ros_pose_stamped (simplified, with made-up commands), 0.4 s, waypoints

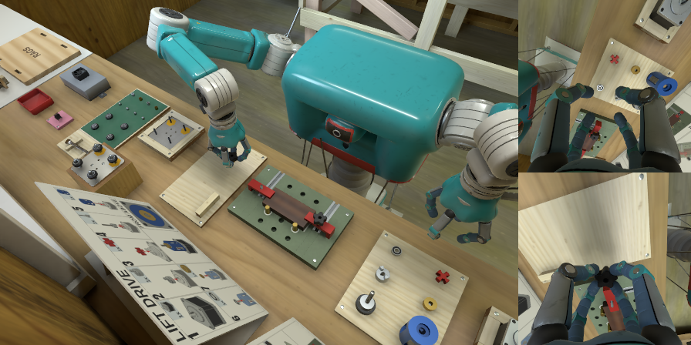R 411 -167 91, -2 -1 -100, -50 87 0, 26, tips 0 -19 122, 18 0 123, 0 20 123, -18 0 123. L 358 315 177, 0 0 -100, 34 94 0, 46, tips 0 29 123, 29 0 123, 0 -30 123, -29 0 123. Base. Camera 768 258 735, -44 -42 -79, -61 79 -7
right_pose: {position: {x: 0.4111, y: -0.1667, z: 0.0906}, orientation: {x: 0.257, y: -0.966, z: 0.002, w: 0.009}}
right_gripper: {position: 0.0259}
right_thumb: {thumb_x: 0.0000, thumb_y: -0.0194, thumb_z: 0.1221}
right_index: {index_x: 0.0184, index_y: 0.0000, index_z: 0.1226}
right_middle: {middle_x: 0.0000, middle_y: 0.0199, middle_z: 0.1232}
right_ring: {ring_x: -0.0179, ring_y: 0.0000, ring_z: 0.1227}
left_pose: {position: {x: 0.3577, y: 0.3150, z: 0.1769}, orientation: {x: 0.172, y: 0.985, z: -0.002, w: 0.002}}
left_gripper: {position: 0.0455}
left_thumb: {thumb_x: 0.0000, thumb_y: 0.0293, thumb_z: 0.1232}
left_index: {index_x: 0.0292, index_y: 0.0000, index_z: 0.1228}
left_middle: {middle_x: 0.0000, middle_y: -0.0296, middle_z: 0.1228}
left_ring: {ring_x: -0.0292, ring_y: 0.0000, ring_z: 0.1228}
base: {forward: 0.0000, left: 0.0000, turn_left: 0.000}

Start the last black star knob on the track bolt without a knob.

right_pose: {position: {x: 0.4151, y: -0.1213, z: 0.0938}, orientation: {x: 0.662, y: -0.749, z: 0.000, w: 0.007}}
right_gripper: {position: 0.0110}
right_thumb: {thumb_x: 0.0000, thumb_y: -0.0124, thumb_z: 0.1191}
right_index: {index_x: 0.0060, index_y: 0.0000, index_z: 0.1167}
right_middle: {middle_x: 0.0000, middle_y: 0.0058, middle_z: 0.1172}
right_ring: {ring_x: -0.0049, ring_y: 0.0000, ring_z: 0.1166}
left_pose: {position: {x: 0.3577, y: 0.3150, z: 0.1766}, orientation: {x: 0.172, y: 0.985, z: -0.002, w: 0.002}}
left_gripper: {position: 0.0460}
left_thumb: {thumb_x: 0.0000, thumb_y: 0.0296, thumb_z: 0.1232}
left_index: {index_x: 0.0295, index_y: 0.0000, index_z: 0.1229}
left_middle: {middle_x: 0.0000, middle_y: -0.0299, middle_z: 0.1229}
left_ring: {ring_x: -0.0295, ring_y: 0.0000, ring_z: 0.1229}
base: {forward: -0.0001, left: 0.0000, turn_left: 0.000}
